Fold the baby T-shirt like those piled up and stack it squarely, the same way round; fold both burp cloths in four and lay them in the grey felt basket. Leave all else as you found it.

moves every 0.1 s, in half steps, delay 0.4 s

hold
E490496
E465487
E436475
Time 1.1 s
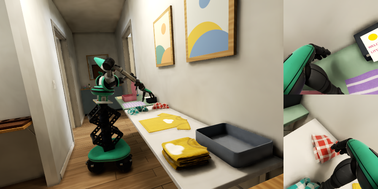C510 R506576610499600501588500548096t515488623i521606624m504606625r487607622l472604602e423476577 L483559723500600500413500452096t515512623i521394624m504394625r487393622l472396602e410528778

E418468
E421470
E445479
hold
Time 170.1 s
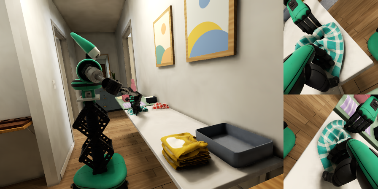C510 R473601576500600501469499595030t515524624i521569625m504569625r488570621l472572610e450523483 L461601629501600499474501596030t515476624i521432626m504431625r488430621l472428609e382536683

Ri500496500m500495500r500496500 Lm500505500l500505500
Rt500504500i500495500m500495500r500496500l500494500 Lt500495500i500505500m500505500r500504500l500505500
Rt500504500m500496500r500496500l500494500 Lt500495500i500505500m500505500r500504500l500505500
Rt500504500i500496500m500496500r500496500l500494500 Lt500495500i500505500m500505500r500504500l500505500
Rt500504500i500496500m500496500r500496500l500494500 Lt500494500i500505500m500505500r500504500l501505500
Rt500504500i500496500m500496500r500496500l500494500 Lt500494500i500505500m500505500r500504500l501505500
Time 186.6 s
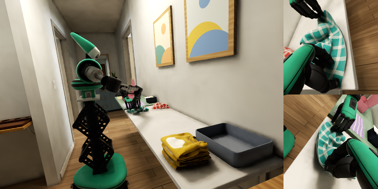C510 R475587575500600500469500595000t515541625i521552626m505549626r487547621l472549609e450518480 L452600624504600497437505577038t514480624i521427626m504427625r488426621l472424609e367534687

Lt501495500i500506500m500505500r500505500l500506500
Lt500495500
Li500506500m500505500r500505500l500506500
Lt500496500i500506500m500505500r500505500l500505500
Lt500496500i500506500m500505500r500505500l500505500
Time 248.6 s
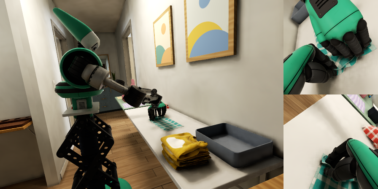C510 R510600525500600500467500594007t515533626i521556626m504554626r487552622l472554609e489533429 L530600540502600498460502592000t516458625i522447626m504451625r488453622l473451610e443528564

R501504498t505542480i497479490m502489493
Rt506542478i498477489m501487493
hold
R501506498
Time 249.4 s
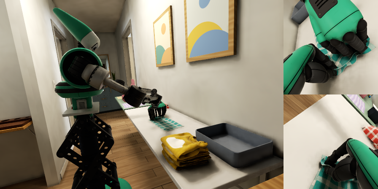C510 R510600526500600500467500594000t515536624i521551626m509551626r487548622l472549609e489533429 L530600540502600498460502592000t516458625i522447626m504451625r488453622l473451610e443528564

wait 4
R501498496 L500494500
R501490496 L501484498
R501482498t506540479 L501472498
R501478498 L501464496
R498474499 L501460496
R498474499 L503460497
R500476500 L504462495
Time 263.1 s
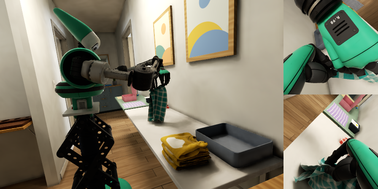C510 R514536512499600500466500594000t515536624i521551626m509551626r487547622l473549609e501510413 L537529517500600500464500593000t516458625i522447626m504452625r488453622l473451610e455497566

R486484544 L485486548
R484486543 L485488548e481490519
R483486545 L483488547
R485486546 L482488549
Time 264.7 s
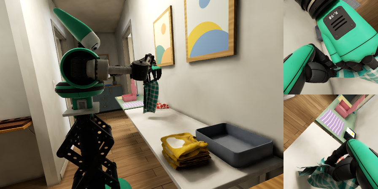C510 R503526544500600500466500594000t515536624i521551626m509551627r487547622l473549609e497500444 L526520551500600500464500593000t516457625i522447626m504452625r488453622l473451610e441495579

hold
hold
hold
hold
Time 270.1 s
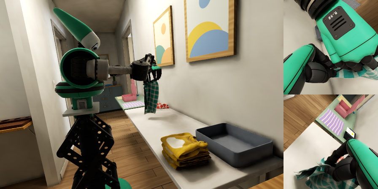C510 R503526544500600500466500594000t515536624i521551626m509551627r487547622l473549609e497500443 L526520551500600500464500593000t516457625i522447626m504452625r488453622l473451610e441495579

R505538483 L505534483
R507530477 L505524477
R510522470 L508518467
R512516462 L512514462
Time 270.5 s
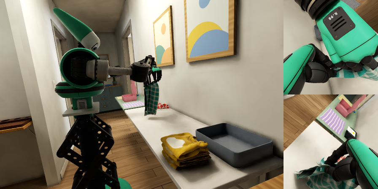C510 R504531543500600500467500594000t515536624i521551626m509551627r487547622l473549609e498503442 L526525550500600500464500593000t516457625i522447626m504452625r488453622l473451610e441497579

R514512456 L515512454
R515512452 L516510450
R515510452 L516508450
R513510454e507504458 L515510452
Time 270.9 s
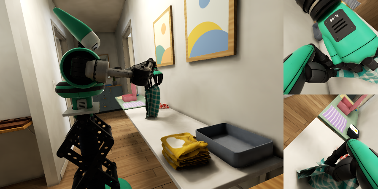C510 R506538538500600500466500594000t515536624i521551626m509551627r487547622l473549609e498507437 L528531545500600500464500593000t516457625i522447626m504452625r488453622l473451610e442498578

R512512456 L515510454
R513512458499500502500 L514510456
R513512458 L514510456e516498482
R513512458 L514512456e516498482
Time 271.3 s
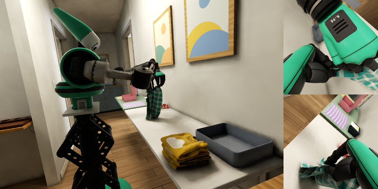C510 R509541528500600500467500594000t515536624i521551626m509551627r487547622l473549609e500511427 L531533535499600500464500593000t516458625i522447626m504452625r488453622l473451610e446500575

R513514460 L512512456e517502480
R513516460 L512514456e517506478
R513514460 L513514458e517504478
R513516460 L513516458
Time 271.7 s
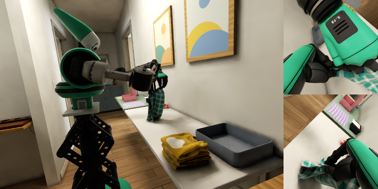C510 R512544519500600500467500594000t515536624i521551626m509551627r487547622l473549609e500512418 L535536525499600500464500593000t516458625i522447626m504452625r488453622l473451610e450501570

R513516460 L513516458
R510516461 L513516458
R510518461 L513518458
R512518462 L513518458
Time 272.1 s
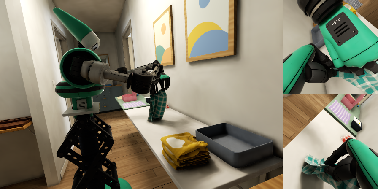C510 R515547510500600500467500594000t515536624i521551626m509551627r487547622l473549609e499514410 L538539516499600500464500593000t516458625i522447626m504452625r488453622l473451610e454501566

R512520462 L513520458
R512520462 L513520460
R512520464 L512522462
R512520464 L511522459
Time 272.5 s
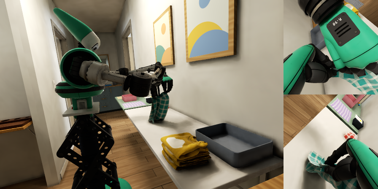C510 R517551501500600500467500594000t515536624i521551626m509551627r487547622l473549609e498516403 L541543507499600500464500593000t516458625i522447626m504452625r488453622l473451610e458503560

R512522464 L511522459
R512522464 L512522462
R512522464 L512524462
R509524465e491498476 L512524462e512500464
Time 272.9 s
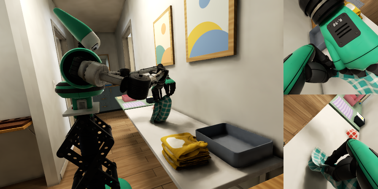C510 R520555493500600500467500594000t515536624i521551626m509551627r487547622l473549609e496518397 L544548498499600500464500593000t516458625i522447626m504452625r488453622l473451610e461505553

R511526466 L512526462
R511526466 L512526464
R509528465 L512528464
R511526466 L512528464
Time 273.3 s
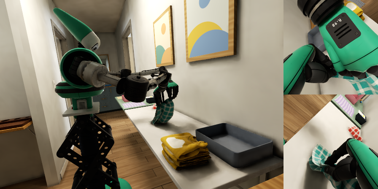C510 R523560485500600500467500594000t515536624i521551626m509551627r487547622l473549609e493519391 L546553489499600500464500593000t516458625i522447626m504452625r488453622l473451610e464506545

R511528466 L512528464e508496454
R511528466 L511526466
R509522473 L510520474
R504516482 L507516479
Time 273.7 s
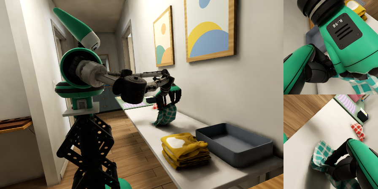C510 R525566478500600500467500594000t515536624i521551626m509551627r487547622l473549609e491519386 L549559481499600500464500593000t516458625i522447626m504452625r488453622l473451610e466507536

R501508490 L503508490
L501502498
hold
hold
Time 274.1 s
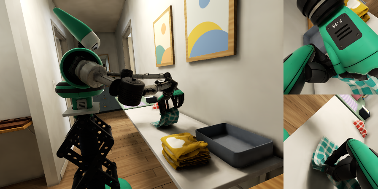C510 R528572471500600500467500594000t515536624i521551626m509551627r487547622l473549609e489520383 L551565474499600500464500593000t516458625i522447626m504452625r488453622l473451610e468507525

hold
hold
R499506502 L497506503
R497512503 L495512509
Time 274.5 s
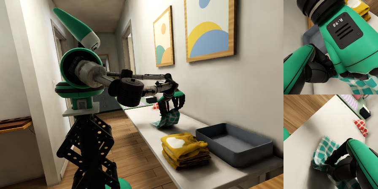C510 R528573469500600500467500594000t515536624i521551626m509551627r487547622l473549609e488521382 L552566473500600500464500593000t516458625i522447626m504452625r488453622l473451610e468507523

R496520507 L493520515
R495524509 L489524520
R493522510 L489524522
R492516512 L488520525
R491512516 L487516527
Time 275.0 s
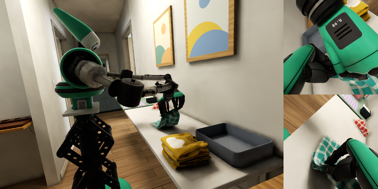C510 R528574470500600500467500594000t515536624i521551626m509551627r487547622l473549609e488521383 L551568473500600500464500593000t516458625i522447626m504452625r488453622l473451610e468508524

R492510518 L486514529
R491508522 L488512530
R490508524 L488512532
R491508522 L488510532e491502535
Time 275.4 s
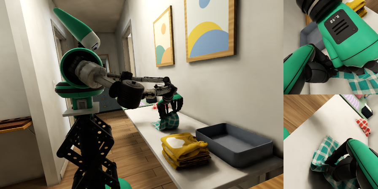C510 R526579472500600500467500594000t515536624i521551626m509551627r487547622l473549609e488523384 L549573478500600500464500593000t516458625i522447626m504452625r488453622l473451610e466512530

R489508522 L487510534
R488508524 L488512532
R490510524e505500516 L486514531
R491512522 L486514529
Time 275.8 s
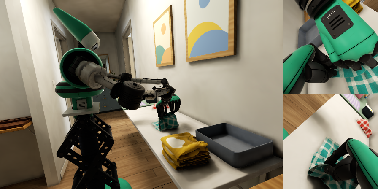C510 R525581477500600500467500594000t515536624i521551626m509551627r487547622l473549609e488525387 L546576485500600500464500593000t516458625i522447626m504452625r488453622l473451610e464514538

R490510524 L488514530
R490512524 L488516530
R490512524 L488514530
R490512524 L488514530
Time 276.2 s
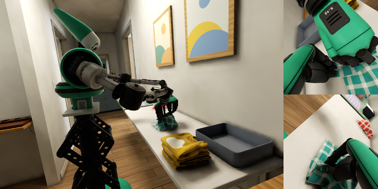C510 R522583482500600500467500594000t515536624i521551626m509551627r487547622l473549609e489526390 L544578492500600500464500593000t516458625i522447626m504452625r488453622l473451610e462515545

R490512524 L488516530
R490514524 L489516528
R490514524 L489518528
R490514524 L489518528
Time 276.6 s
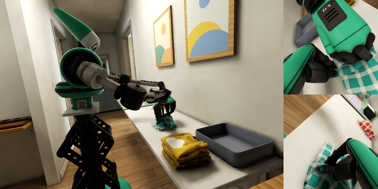C510 R520586487500600500467500594000t515536624i521551626m509551627r487547622l473549609e490527394 L541582498500600500464500593000t516458625i522447626m504452625r488453622l473451610e459517550

R491514522 L489520528
R491514522 L490520526
R490514524 L490520526
R490514524 L491522527
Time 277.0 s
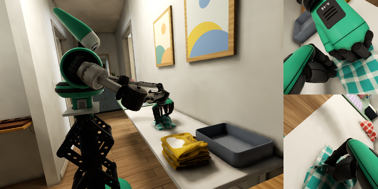C510 R518589492500600500467500594000t515536624i521551626m509551627r487547622l473549609e490529398 L539585505500600500464500593000t516458625i522447626m504452625r488453622l473451610e456519554

R490516524 L490524524
R493516523 L490524524
R493516523 L493524523
R492512518 L492520518e496502505
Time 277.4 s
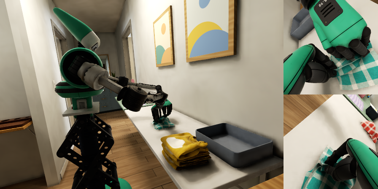C510 R516592498500600500467500594000t515536624i521551626m509551627r487547622l473549609e490531402 L537590511500600500464500593000t516458625i522447626m504452625r488453622l473451610e454521556

R494508513 L494514513
R498504506 L498506508
hold
hold
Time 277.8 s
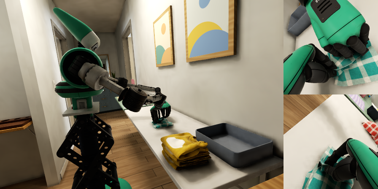C510 R515596503499600500467500594000t515536624i521551626m509551627r487547622l473549609e490533407 L535595516500600500464500593000t516458625i522447626m504452625r488453622l473451610e452524557

R502494494 L504492493
R506486489 L506482487
R509476484 L511470480
R511468480 L514464475
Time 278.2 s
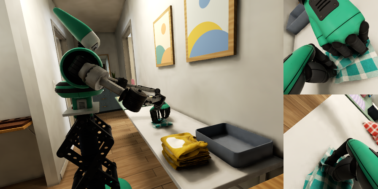C510 R514597505500600500467500594000t515536624i521551626m509551627r487547622l473549609e489534409 L534597518500600500464500593000t516457625i522447626m504452625r488453622l473451610e451524558

R511466478e511480480 L515460471
R512466476 L513458473
R511466478 L512458475
R511464480 L512458475
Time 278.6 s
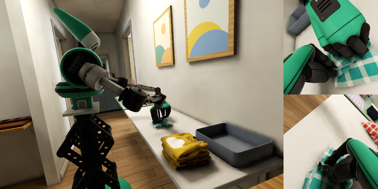C510 R515595502500600500467500594000t515536624i521551626m509551627r487547622l473549609e490533407 L535594515500600500464500593000t516457625i522447626m504452625r488453622l473451610e452522558

R509466480 L510458476
R506464481 L509458478
R506462481 L507458477
R505462483 L507456477e511476497
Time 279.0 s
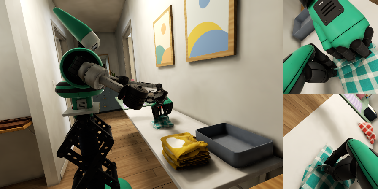C510 R517587498500600500467500594000t515536624i521551626m509551627r487547622l473549609e491529402 L539585509500600500464500593000t516457625i522447626m504452625r488453622l473451610e455519556

R505462483 L507456479e511474497
R505460483 L507454479
R505458485 L505454478
R505460485 L504456480
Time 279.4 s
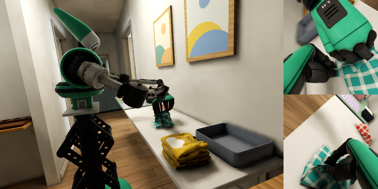C510 R519579493500600500467500594000t515536624i521551626m509551627r487547622l473549609e492526398 L541576504500600500464500593000t516457625i522447626m504452625r488453622l473451610e457515555

R505458485 L506454481
R505458483 L506454481
R505458485 L506454481
R505458485 L506454481
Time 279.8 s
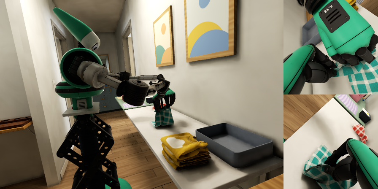C510 R520571490500600500467500594000t515536624i521551626m509551627r487547622l473549609e493523394 L542566499500600500464500593000t516457625i522447626m504452625r488453622l473451610e459510554

R505456485 L505454483
R503456484 L505452483
R505456485e506478489 L505454483e510472488
R505458485e505476491 L506454481e511470487
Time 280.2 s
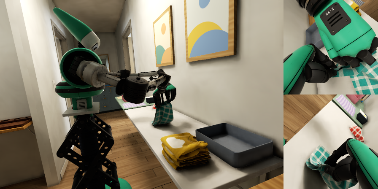C510 R522562486500600500467500594000t515536624i521551626m509551627r487547622l473549609e493519391 L543556495500600500464500593000t516457625i522447626m504452625r488453622l473451610e461506552

R504456487 L506454481
R505454485 L505452483
R505456485 L505454483
R504454487 L504454482
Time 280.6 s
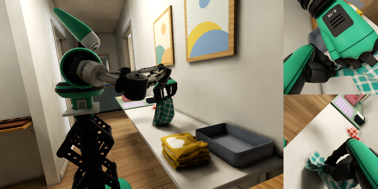C510 R523552483500600500467500594000t515536624i521551626m509551627r487547622l473549609e494516389 L545546492500600500464500593000t516457625i522447626m504452625r488453622l473451610e463501550

R504454487 L505452483
R502454486 L505454485
R505452485 L505452485
R505454485 L503454484
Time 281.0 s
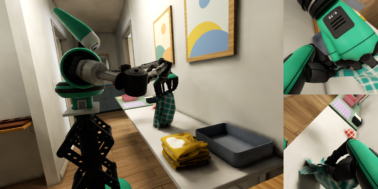C510 R524543479500600500467500594000t515536624i521551626m509551627r487547622l473549609e494512387 L546536487500600500464500593000t516457625i522447626m504452625r488453622l473451610e465496546

R504462489 L504462487
R502474494 L503474490
R501488496 L501486496
hold
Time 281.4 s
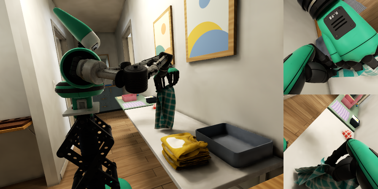C510 R525533476500600500467500594000t515536624i521551626m509551627r487547622l473549609e495508386 L547526484500600500464500593000t516457625i522447626m504452625r488453622l473451610e467491542

R500498500
hold
hold
hold
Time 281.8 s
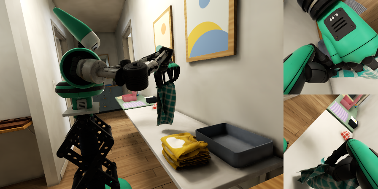C510 R525527474500600500466500594000t515536624i521551626m509551627r487547622l473549609e495506386 L548520482500600500464500593000t516457625i522447626m504452625r488453622l473451610e468488538

hold
hold
R499510502 L500510500
R499524504 L501522503
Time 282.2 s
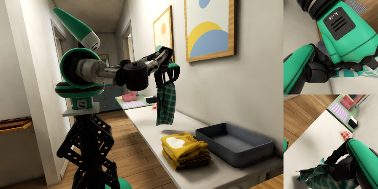C510 R525527474500600500466500594000t515536624i521551626m509551627r487547622l473549609e495506386 L548520482500600500464500593000t516457625i522447626m504452625r488453622l473451610e468488539

R498536506 L499534508e498512512
R499540510 L498538512
R497536516 L497534516
R494526519e502504507 L493526521
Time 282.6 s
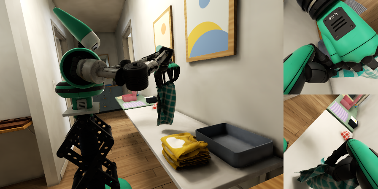C510 R525527475500600500467500594000t515536624i521551626m509551627r487547622l473549609e495506386 L548521482500600500464500593000t516457625i522447626m504452625r488453622l473451610e468488539

R490518526 L488518530
R486514536 L486514537
R485512541 L486512544
R486512544 L485510548
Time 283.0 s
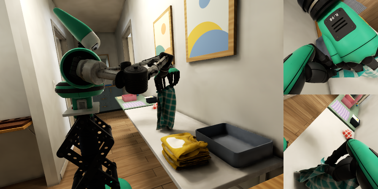C510 R525535477500600500467500594000t515536624i521551626m509551627r487547622l473549609e495510387 L548529484500600500464500593000t516457625i522447626m504452625r488453622l473451610e467492542

R486512544 L485510546
R485512541 L484512543
R485512539 L485512541e481504534
R486512537 L485512541e484502531
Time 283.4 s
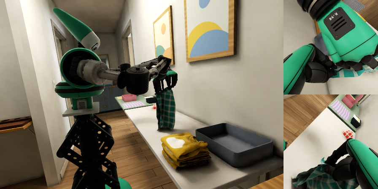C510 R523539484500600500467500594000t515536624i521551626m509551627r487547622l473549609e496511391 L545532492500600500464500593000t516457625i522447626m504452625r488453622l473451610e464495549

R488512538 L487512542e483506528
R488514538 L487514540e483508526
R488514538 L487516540
R486516536 L485516539
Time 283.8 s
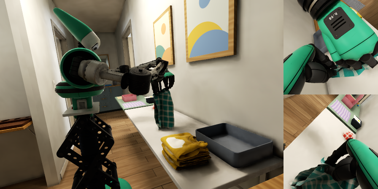C510 R520542493500600500467500594000t515536624i521551626m509551627r487547622l473549609e498512397 L542535502500600500464500593000t516457625i522447626m504452625r488453622l473451610e460497557

R486516536 L485516539
R488516536 L488516538
R489518534 L488518538
R489520534e500500525 L488520538
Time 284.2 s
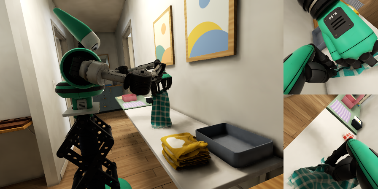C510 R517545502499600500467500594000t515536624i521551626m509551627r487547622l473549609e499514404 L539538511500600500464500593000t516457625i522447626m504452625r488453622l473451610e456498564

R487520534 L486522536
R488520532 L486524536
R488524532 L488526536
R490524532 L489526534
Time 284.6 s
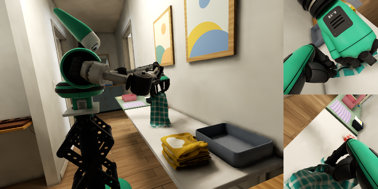C510 R514549509499600500467500594000t515536624i521551626m509551627r487547622l473549609e499516410 L536542519500600500464500593000t516457625i522447626m504452625r488453622l473451610e452501568

R490526532 L489526534
R490526532 L487526534
R488526530 L487528534
R489526528 L490528532
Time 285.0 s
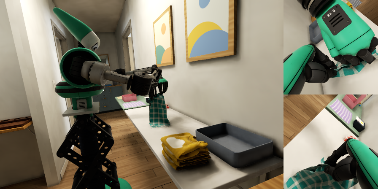C510 R512554517499600500467500594000t515536624i521551626m509551627r487547622l473549609e499516416 L534547527500600500464500593000t516457625i522447626m504452625r488453622l473451610e448503572

R491526529 L490530532e488504511
R491526529 L490530530
R491528527 L490528530
R491528527 L488530530
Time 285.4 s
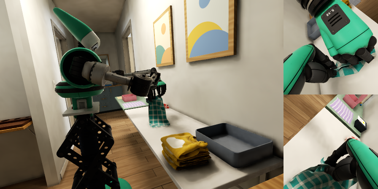C510 R510560524499600500467500594000t515536624i521551626m509551627r487547622l473549609e498519422 L531553535500600500464500593000t516457625i522447626m504452625r488453622l473451610e444506575

R490530526 L489532528
R490530526 L489534528
R491530527 L491534529
R492530525 L491534527
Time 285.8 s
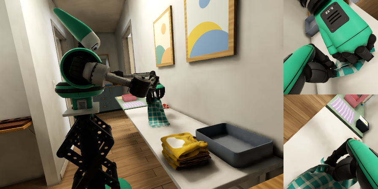C510 R508566530499600500467500594000t515536624i521551626m509551627r487547622l473549609e496521428 L529560542500600500464500593000t516457625i522447626m504452625r488453622l473451610e442508577

R492532525 L492534525
R492532525501500498500 L490536524
R491532522 L492536525
R491530520 L492536525
